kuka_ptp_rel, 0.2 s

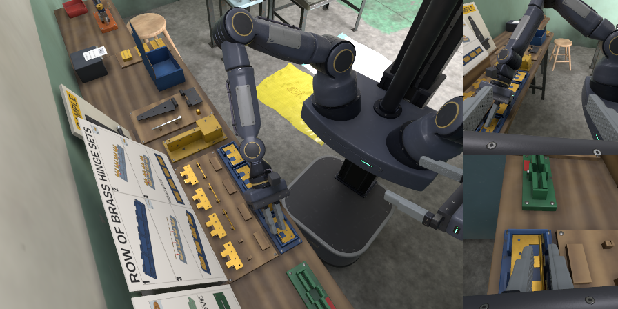R joints 20 55 32 103 31 9 64, 540 -1 33, 34 72 -60, 94 -30 17, 16. L joints 30 13 13 101 45 93 58, 383 174 301, -8 -95 -29, -99 9 -4, 110. Torso joints 521. Base. Camera 809 158 824, -37 -44 -82, -71 71 -6

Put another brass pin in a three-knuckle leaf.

R: PTP_REL {A1 -1.00, A2 -2.16, A3 -0.71, A4 0.20, A5 0.61, A6 1.31, A7 1.15}
